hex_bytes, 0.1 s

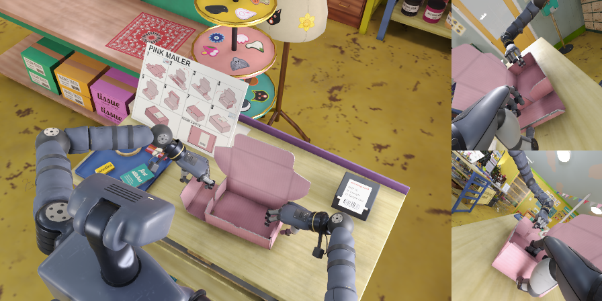R 173 1288 774, -38 90 23, -81 -44 38, 39, tips 15 20 124, 24 74 125, 6 74 125, -10 40 65, -22 39 59. L -74 1268 912, 10 99 -3, -93 11 35, 31, tips 16 -15 107, 16 -78 107, 6 -43 74, -10 -40 66, -21 -39 60. Base. Camera 2190, 1 76 64, 100 -1 0

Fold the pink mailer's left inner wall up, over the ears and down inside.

80080080080080080096380080080080080080080080080080080080080080080080F73B7A7800800800AF4800800800800800800800800800800800800800800800800800800
